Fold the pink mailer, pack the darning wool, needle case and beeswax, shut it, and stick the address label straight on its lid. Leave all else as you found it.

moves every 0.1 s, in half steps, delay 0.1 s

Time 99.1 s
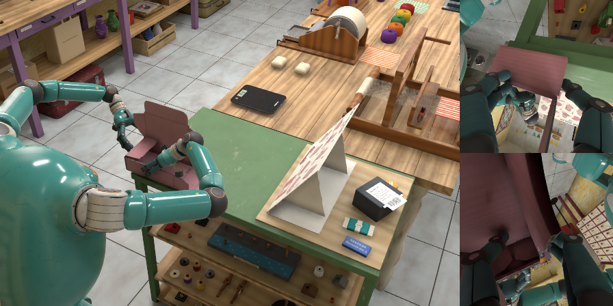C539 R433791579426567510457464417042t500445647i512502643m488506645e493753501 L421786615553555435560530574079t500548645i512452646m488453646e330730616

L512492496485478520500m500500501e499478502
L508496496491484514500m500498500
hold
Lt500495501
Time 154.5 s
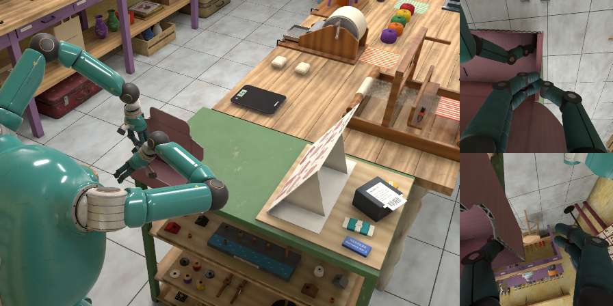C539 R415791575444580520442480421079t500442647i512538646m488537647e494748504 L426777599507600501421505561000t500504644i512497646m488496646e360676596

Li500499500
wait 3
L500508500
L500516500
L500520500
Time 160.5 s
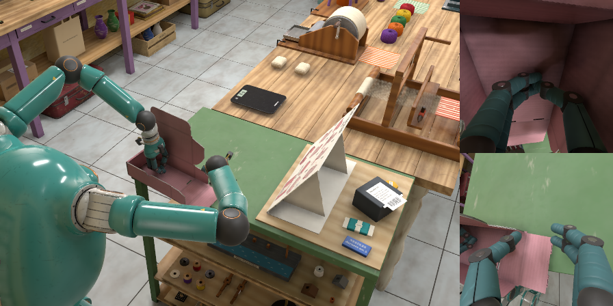C539 R499783559504578562587528460047t500467645i512531647m488531647e505723450 L446796590517598506558485580000t500501641i512501642m488500644e375697598

R502494505 Lt500477486
hold
L493524495
R501500503 Li500517492
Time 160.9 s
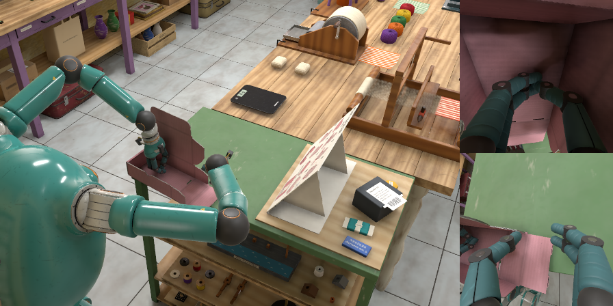C539 R499782560504578562587528460047t500467645i512531647m488531647e505723450 L446796590518598506558485580000t500501641i512501643m488500644e375697598

hold
R504506508
R514528532500502500500
R518546553
R492540548
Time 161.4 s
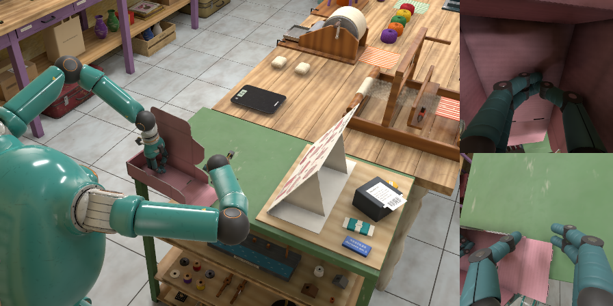C539 R501788566504578562587528459047t500467645i512531647m488531647e506729456 L446796590518598506558485580000t500501642i512501643m488500644e375696598

R462520523
R447506488e501500498
R444500466
R436500471
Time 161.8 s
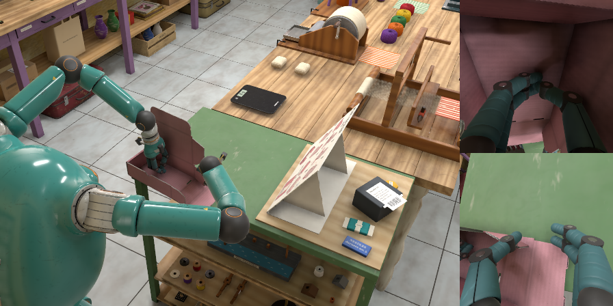C539 R491790565505578562587528459046t500468645i512531647m488531647e506731457 L446796590518598506558485580000t500501642i512502643m488500644e375697598

R429500490
R432502519
R441502541
R460500560t500499501
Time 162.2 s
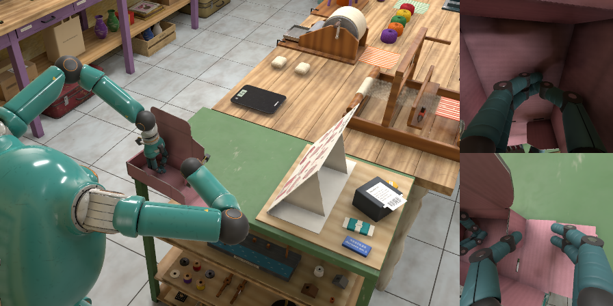C539 R477790568504578563587528459046t500468645i512531647m488531647e506737464 L446796590518598506558485580000t500501642i512502643m488500644e375697598

R477494560
R493466521
R504444470499500502500
R510454429494500504500t500499500e510438436 Lt500478486
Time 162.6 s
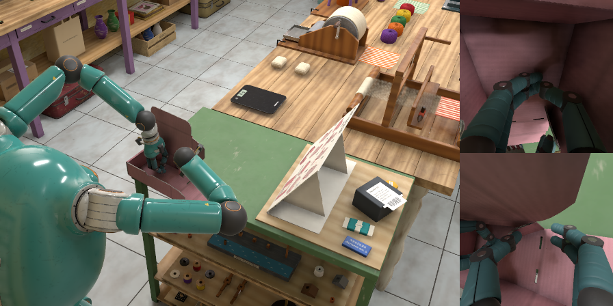C539 R474783572504578562587528459047t500467646i512531647m488531647e506736469 L446796590518598506558485580000t500500642i512502643m488500644e375696598

R508478410489500507500
R502492401489500509500t500500499
R499500400488500511500
R497504399486500510500
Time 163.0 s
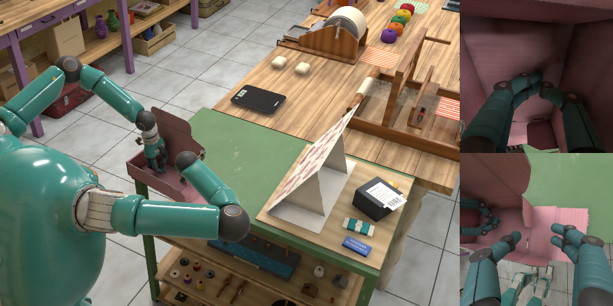C539 R474780551500583556585530456047t500467645i512531647m488531647e505723450 L446796590518598506558485580000t500501642i512502643m488500644e375696598

R495514410486500510500
R491540442489500507500
R492560480492500506500
R510546525492500506500
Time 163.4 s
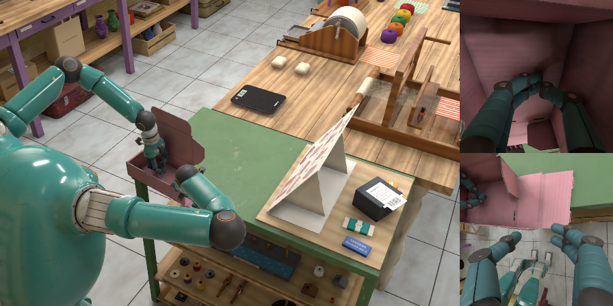C539 R472789538494587549583531454047t500467645i512531647m488531647e503718441 L446796590518598506558485580000t500501642i512502643m488500644e375697598

R531518557491500507500e515536554
R521504575491500507500
R496500579489500507500
R467500571489500507500t500500501
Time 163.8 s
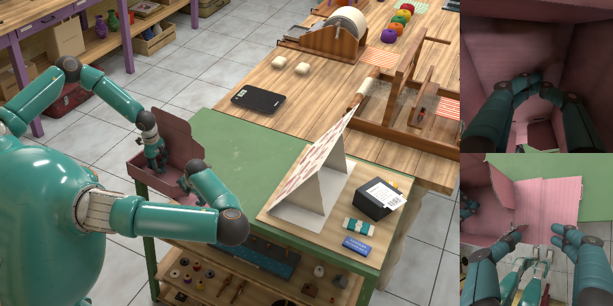C539 R475790551490589543581533452046t500467645i512531647m488531647e506728456 L446796590518598506558485580000t500501642i512502643m488500644e375696598

R445500555489500507500
R431500529489500507500
R435494509491500507500
R477468500
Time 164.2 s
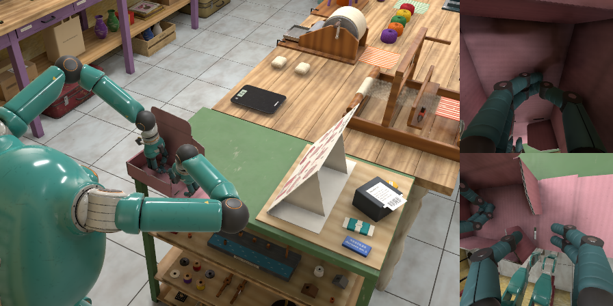C539 R462789558485592537580533449046t500468646i512531647m488531647e506734471 L446796590518598506558485580000t500500642i512502643m488500644e375696598

R519446500498504506500
R528456493498514512500t500499500
R516480484498524518500
R506494483498528523500e500486462
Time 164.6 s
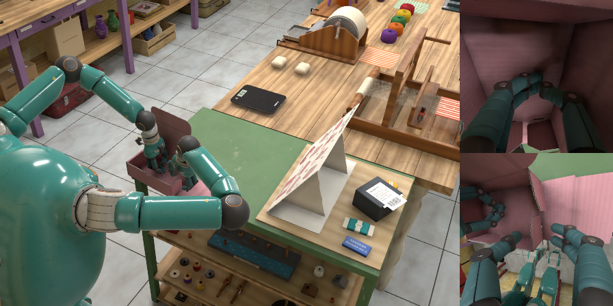C539 R465781556481591537571539442047t500467646i512531647m488531647e507729466 L446796590518598506558485580000t500500642i512502643m488500644e375696598

R501500484498528523500
R501504484498528523500
R500506483498528523500
R501502485498528523500
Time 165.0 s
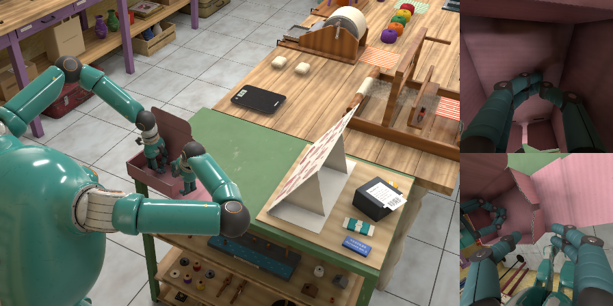C539 R465781552474587542550549428047t500467646i512531647m488531647e506727458 L446796590518598506558485580000t500500642i512502643m488500644e375696598

R501502485496528524500
R501504485497528522500
R500504483498528523500
R500504483498528523500
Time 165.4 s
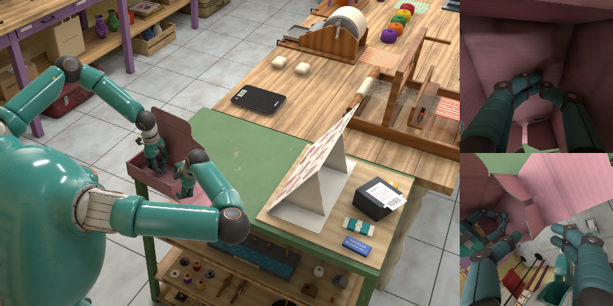C539 R464781549469583547525554420047t500467646i512531647m488531647e506725451 L446796590518598506558485580000t500500642i512502643m488500644e375696598

R499504485498528523500
R499502485498528523500
R499502485498528523500
R499504485498528523500
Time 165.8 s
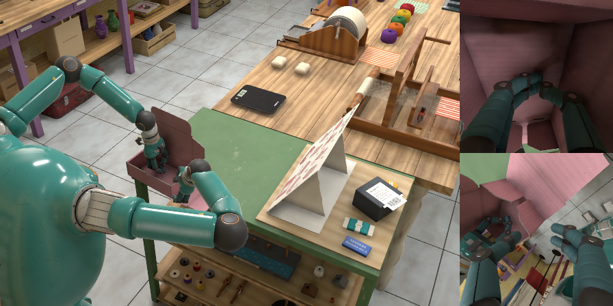C539 R464781545466578553498556417047t500467646i512531647m488531647e504723444 L446796590518598506558485580000t500500642i512502643m488500644e375696598

R499504485499524521500
R501502492498514512500
hold
R501500503499500502500
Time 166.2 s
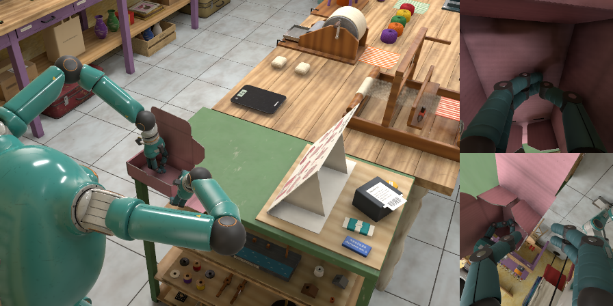C539 R463782543465575556483554418047t500467646i512531647m488531647e503720440 L446796590518598506558485580000t500500642i512502643m488500644e375696598

hold
hold
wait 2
R502504501
hold
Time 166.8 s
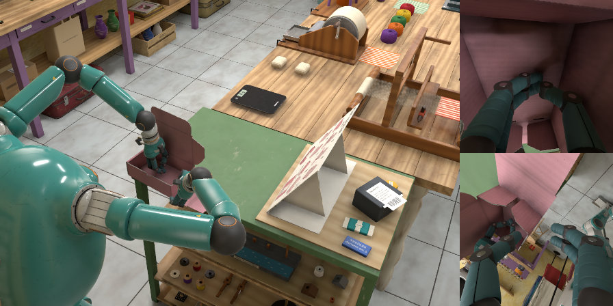C539 R463782543465575556483554418047t500467646i512531647m488531647e503720440 L446796590518598506558485580000t500500642i512502643m488500644e375696598

R502504501
hold
hold
R500502500499502502500
R500502494499512508500
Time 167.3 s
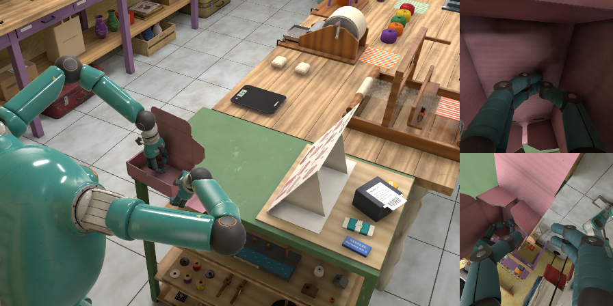C539 R463782543465575556483554418047t500467646i512531647m488531647e503721440 L446796590518598506558485580000t500500642i512502643m488500644e375696598

R500502487499522516500
R498504482498528523500
R498510480498528523500
R498524476501528522500
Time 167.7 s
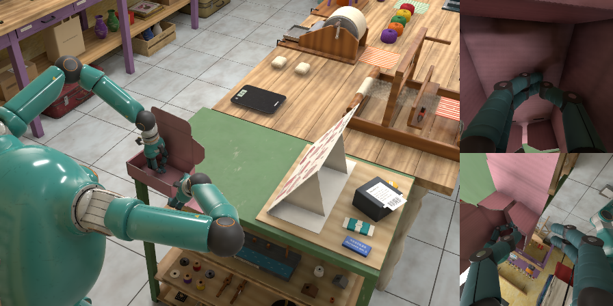C539 R463783540465570563460549423047t500467646i512531647m488531647e500716435 L446796590518598506558485580000t500500642i512502643m488500644e375696598

R496540469502526518500
R493562464506516508500
R492576461508506501500
R493556472505500498500
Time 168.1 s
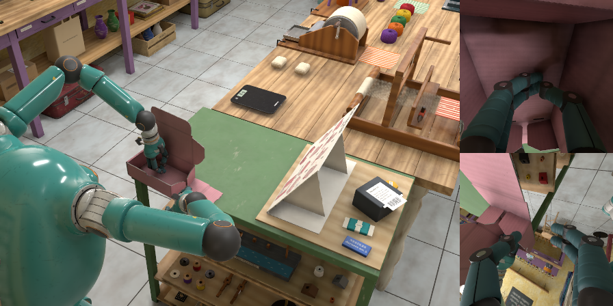C539 R462793533468565569447548430047t500467646i512531647m488531647e499718430 L446796590518598506558485580000t500500642i512502643m488500644e375696598

R498522489
R502504501
hold
R501502503
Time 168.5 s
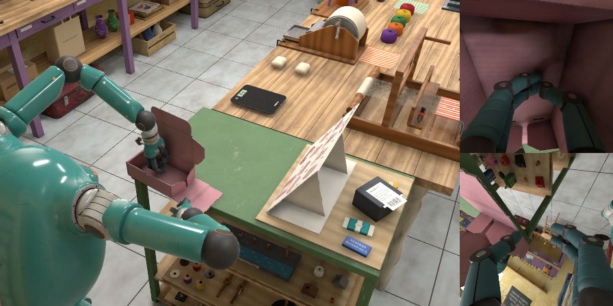C539 R461798531469565570448550431047t500467646i512531647m488531647e498720430 L446796590518598506558485580000t500500642i512502643m488500644e375696598

R502522505508500496500
R502546507517498489500
R504558508520500486500
R516548520517502487500
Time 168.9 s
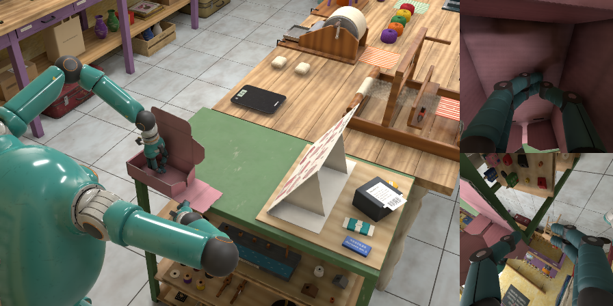C539 R461804531472561574451558434047t500467646i512531647m488531647e496734426 L446796590518598506558485580000t500500642i512502643m488500644e375696598

R528536535514500490500
R529506538507498492500
R521476531500496494500e521468532
R512454521495494496500t500499500
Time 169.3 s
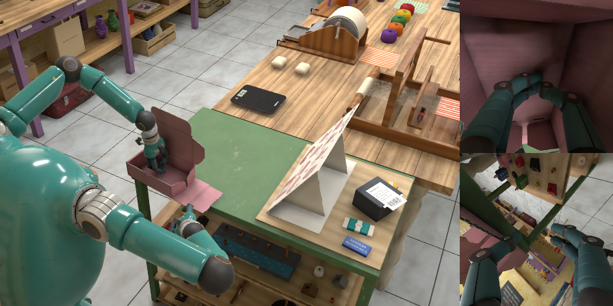C539 R466808537475556579456566439044t500470645i512531647m488531647e497738429 L446796590518598506558485580000t500501642i512502643m488500644e375696598

R501444515492490497500
R495450515491488497500t500495500
R497460516489486496500t500494500
R497466516489486496500t500493501
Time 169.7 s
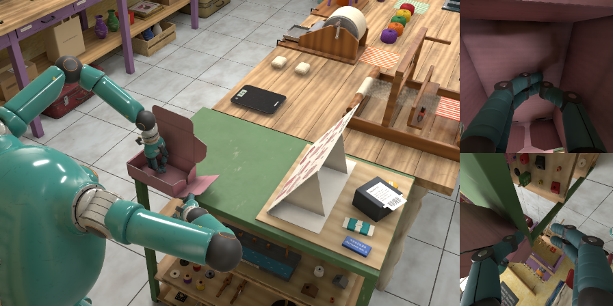C539 R466798540472561574462564433043t500471645i512531647m488531647e502722437 L446796590518598506558484580000t500501642i512503643m488500644e375697598

R495468521490482492500t500493501
R490470528489476488500t500493501
R491470533491470482500
R496470530496468480500
